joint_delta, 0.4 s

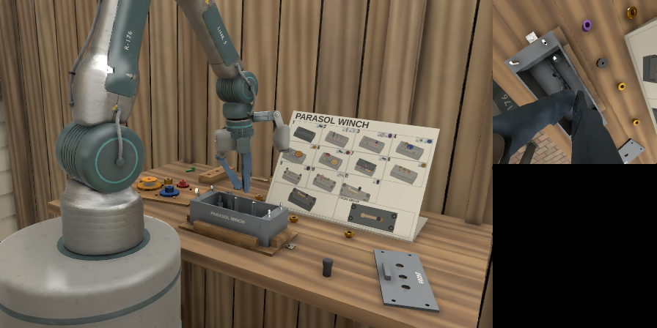R joints 1 9 137 -5 30 129, 400 -15 114, 8 -5 -100, 81 -57 9, 2. Torso joints 169. Base. Camera -350 -740 465, 70 67 -27, 70 -72 4

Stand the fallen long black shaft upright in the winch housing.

R544527457544554773504 B500500500
